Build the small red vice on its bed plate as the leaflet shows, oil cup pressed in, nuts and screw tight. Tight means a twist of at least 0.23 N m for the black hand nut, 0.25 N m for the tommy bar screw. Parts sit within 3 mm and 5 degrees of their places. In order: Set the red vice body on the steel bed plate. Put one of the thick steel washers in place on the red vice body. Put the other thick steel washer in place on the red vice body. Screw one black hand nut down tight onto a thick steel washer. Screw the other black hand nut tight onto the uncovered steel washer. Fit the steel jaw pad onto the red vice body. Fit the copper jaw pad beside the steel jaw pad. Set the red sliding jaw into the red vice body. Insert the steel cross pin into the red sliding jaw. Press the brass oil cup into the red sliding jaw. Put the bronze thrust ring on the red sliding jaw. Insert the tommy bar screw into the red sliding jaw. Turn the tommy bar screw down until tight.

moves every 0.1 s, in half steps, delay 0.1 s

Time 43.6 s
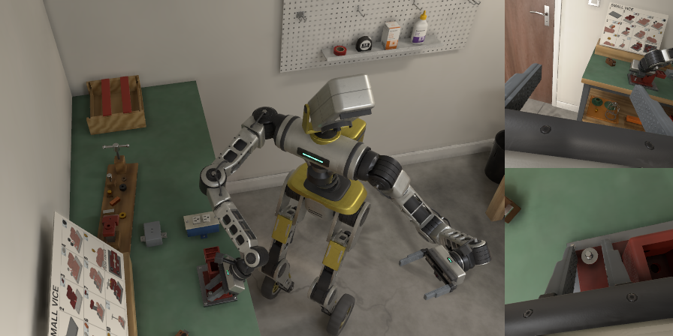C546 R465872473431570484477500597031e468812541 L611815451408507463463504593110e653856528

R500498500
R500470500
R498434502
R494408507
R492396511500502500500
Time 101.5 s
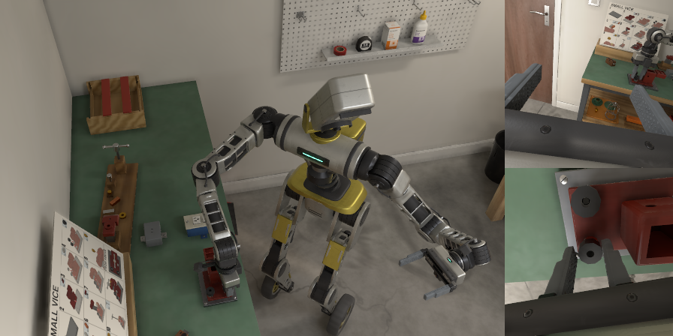C546 R484870477500600500463500593031e461809546 L611815451408507463463504593110e653855528

R465502503
R444502483
R453500478
R489500484
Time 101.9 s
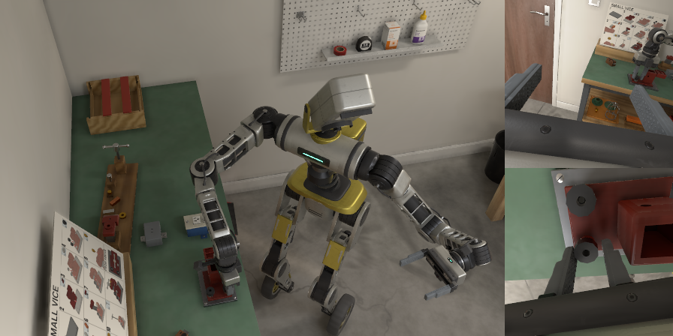C546 R478870476500600500463500593032e461809546 L611816451408507462463504593110e653855528

R533500498
R556500515
R542500523
R508500520
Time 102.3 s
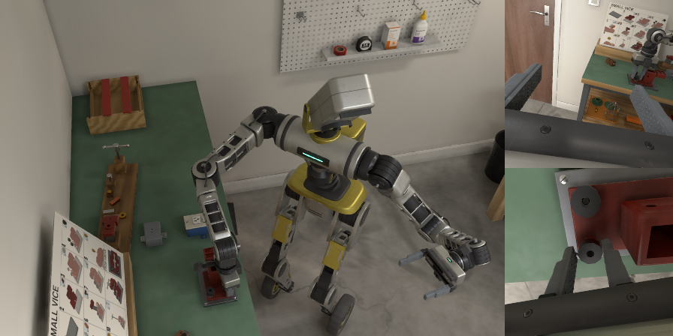C546 R484870477500600500463500593031e461809546 L611815451408507463463504593110e653855528

R465502501
R446502485
R467500489
R506500499
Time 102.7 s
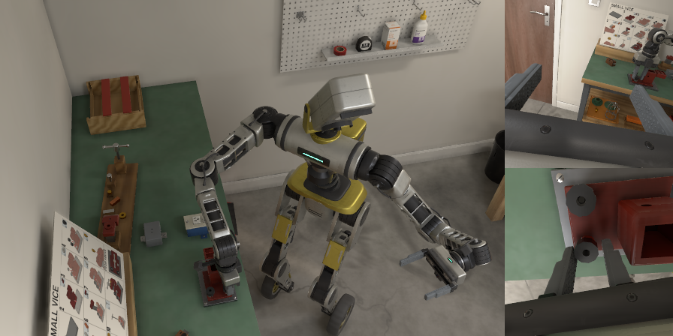C546 R479870477501600500463500593032e461809546 L612816451408507462463504593110e653855528

R516500503
R510500502
hold
hold
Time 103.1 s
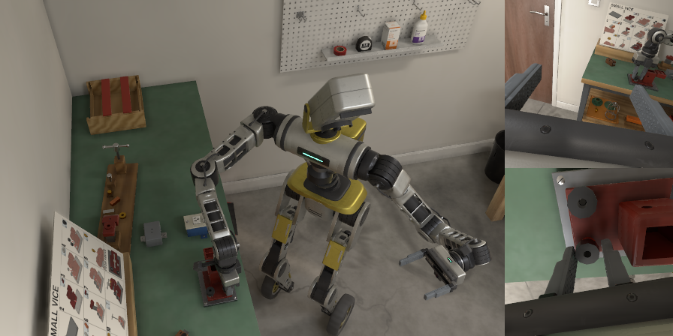C546 R480870477500600500463500593031e461809546 L611815451408507463463504593110e653855528

R500500500500500500469
hold
hold
hold
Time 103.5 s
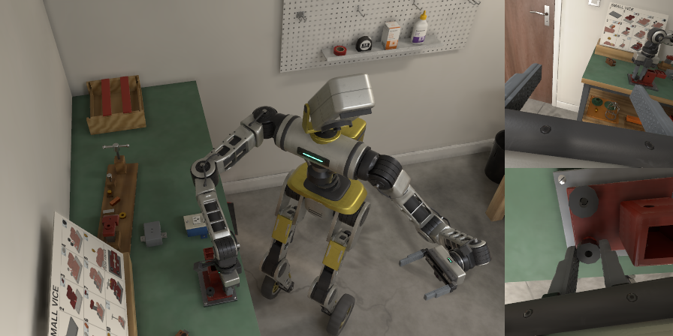C546 R481870476500600500463500593026e461809546 L611815451408507463463504593110e653855528

R498500502500520500500
R500500502500556500500
R498500502500580500500
R498500502500588500500
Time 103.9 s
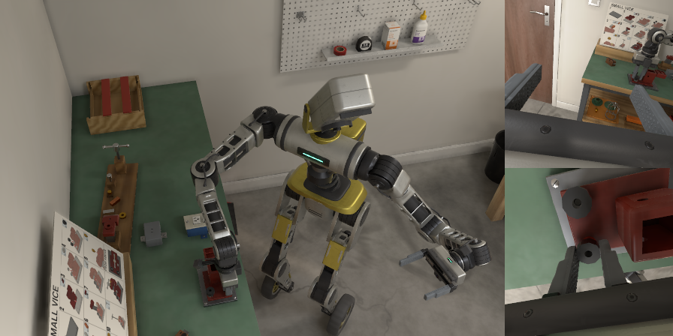C546 R481870476500600500481500598026e461810546 L611815451408507462463504593110e653855528

R498500502502572500500
R497500504502540500500
R499500504
hold
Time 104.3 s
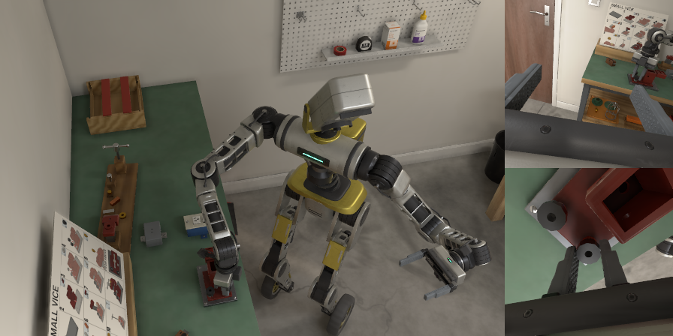C546 R480870476500600500526500596027e461810546 L611815451408507462463504593110e653855528

hold
R499500504500504500510
R499500504500504500507
hold
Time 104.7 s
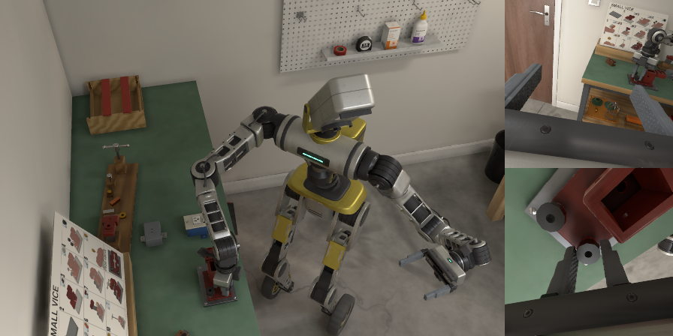C546 R480870477500600500528500596034e461810546 L611815451408507463463504593110e653855528

hold
R500482498500500500500
R498452500
R491424504500498502500
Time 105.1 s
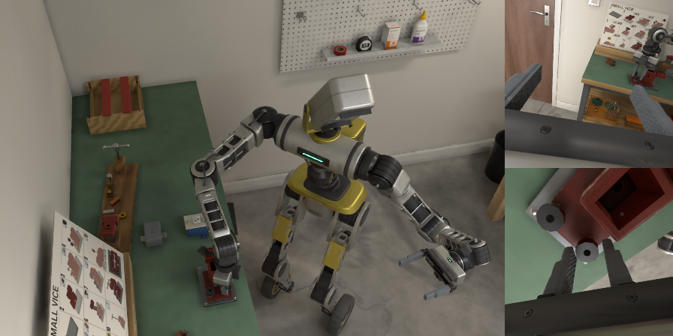C546 R480867477500600500528500596034e461809546 L611815451408507463463504593110e653855528

R481408514499498504500
R469406524501494506500
R452412535500492510500
R440422543500490512500
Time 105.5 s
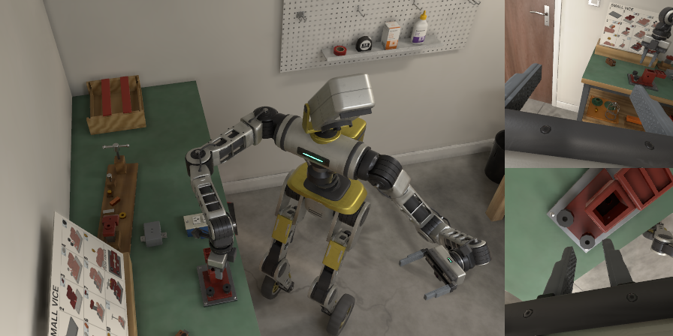C546 R473845482495600499525502597034e456798551 L611815451408507463463504593110e653855528

R431434549501488515500
R424446554501488516500e464462556
R419454559500488518500
R416462563498486520500
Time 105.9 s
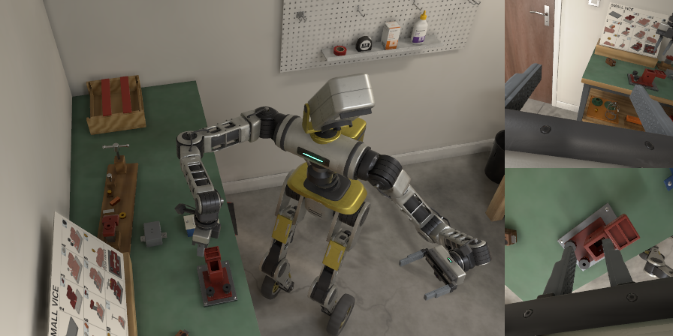C546 R457833493482598498515505599034e447790563 L611815451408507463463504593110e653855528

R414472562500484520500
R412480564500486520500
R412484564500486520500
R412490564500486520500
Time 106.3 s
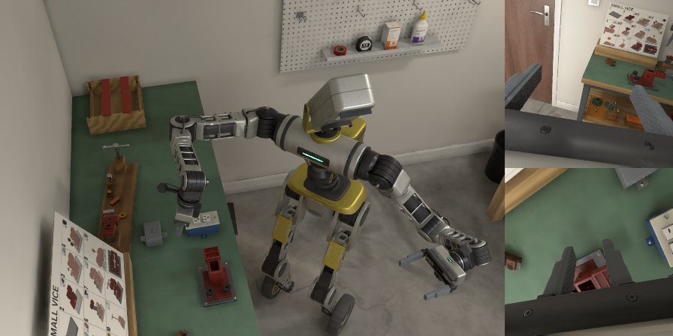C546 R437827507468595494503508600034e440788580 L611815451408507463463504593110e653855528

R410494563498486520500
R410500563498486520500
R412504564500484520500
R412510564500484520500
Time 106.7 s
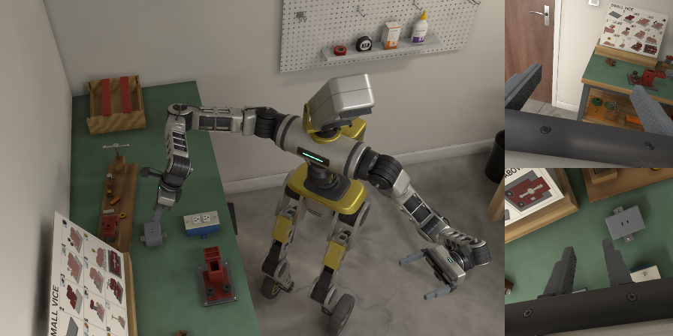C546 R420827519457589489492508599034e437790594 L611815451408507463463504593110e653855528

R412514562498486520500
R414520562498486518500
R414524562500486518500
R416528561500486520500
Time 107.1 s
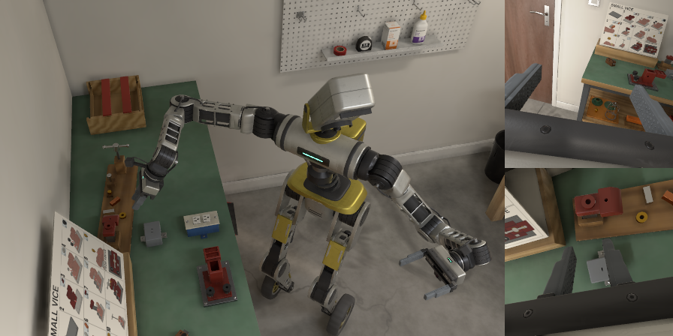C546 R398831535445581482478506597034e438796616 L611815451408507463463504593110e653855528

R419534559498486520500
R421542558498486518500
R423548556498488518500
R429556551498488518500
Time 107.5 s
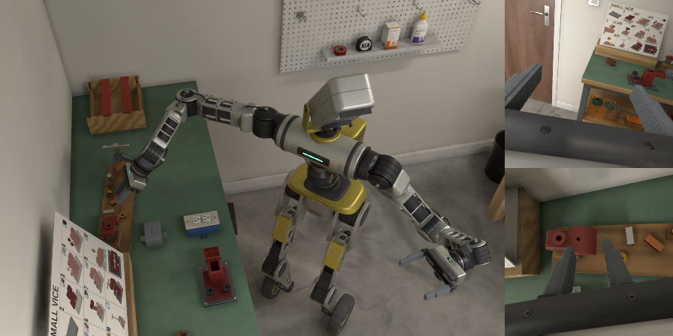C546 R381840547436573475467503594034e442800628 L611815451408507463463504593110e653855528

R434566546499488516500
R443578540498490512500
R456588534498494510500
R471584523498496508500
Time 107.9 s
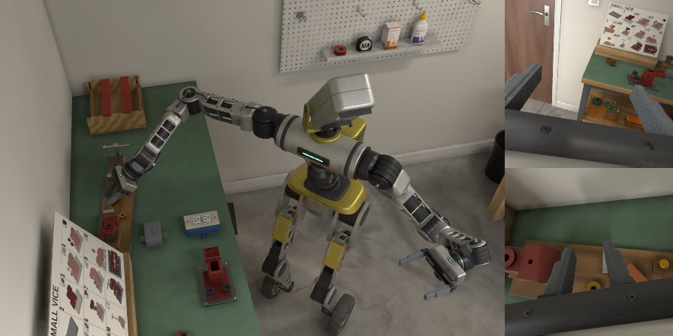C546 R368857557431566470460500592034e443802632 L611815451408507463463504593110e653855528

R486570509
R495546503
R500520500500500500500
hold
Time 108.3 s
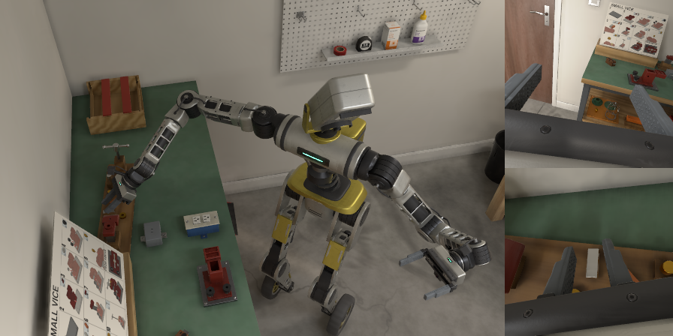C546 R366867558430564469459500591034e442804630 L611815451408507463463504593110e653855528

R500500500
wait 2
R502506500500504500495
R504512501500508500500
R506516501500508500500
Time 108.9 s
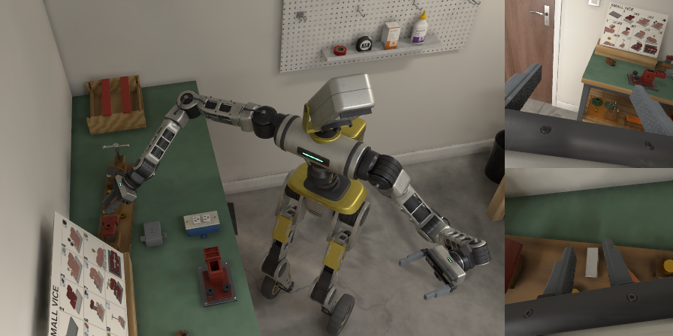C546 R366868558430564469460500592029e442804630 L611815451408507463463504593110e653855528

R505516503500506500500
R504516501500504500500
R504514501
R502510500
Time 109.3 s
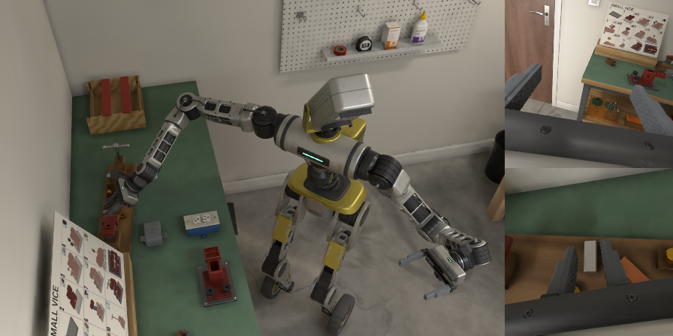C546 R367872558428564473465500593029e442805628 L611815451408507463463504593110e653855528

hold
R500500500
hold
R500498500498500500471
hold
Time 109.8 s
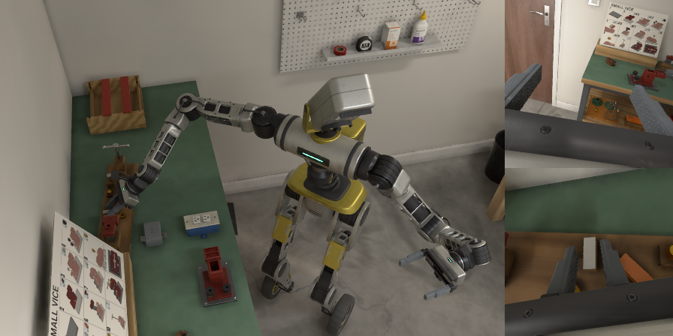C546 R367872558428564473465500593029e442805628 L611815451408507463463504593110e653855528

hold
hold
R500496500
R502470500
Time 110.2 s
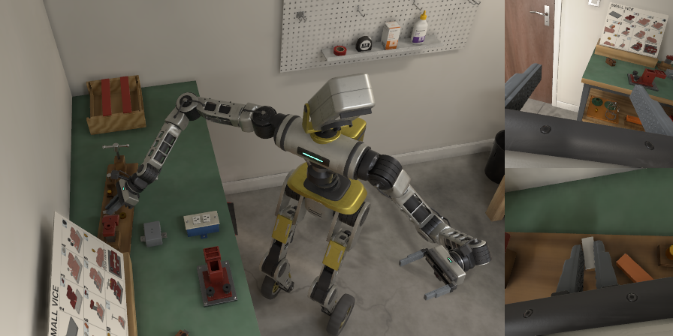C546 R367872558429564473465501593014e442805628 L611815451408507463463504593110e653855528

R507438497
R523418488
R539412479
R555418470
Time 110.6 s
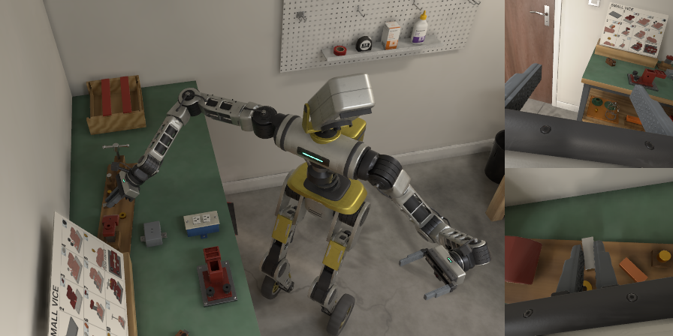C546 R372856556429564472464501593014e444802633 L611815451408507462463504593110e653855528

R568428465
R579442461
R586452458
R589462453
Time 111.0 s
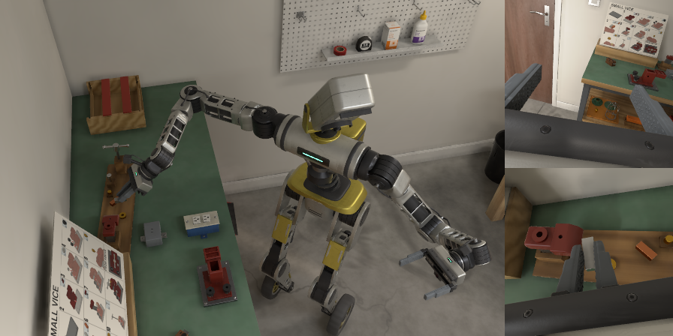C546 R389843548429564472464501593014e444801634 L611815451408507462463504593110e653855528

R591470453
R593476452502498500500
R595482452e480496449 Le500500500
R597488452e478494438
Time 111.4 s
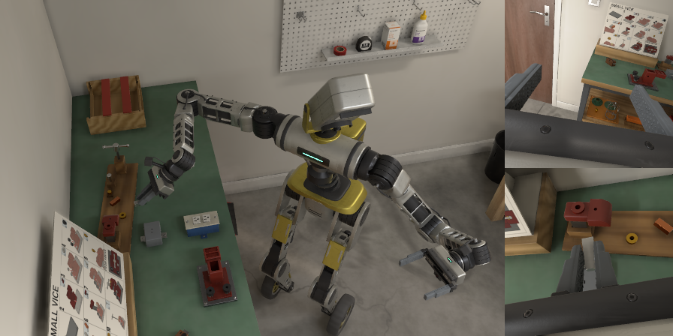C546 R407837540429564472464500593014e442801628 L611815451408507462463504593110e653855528

R597490452
R597496454
R597500454
R597504454
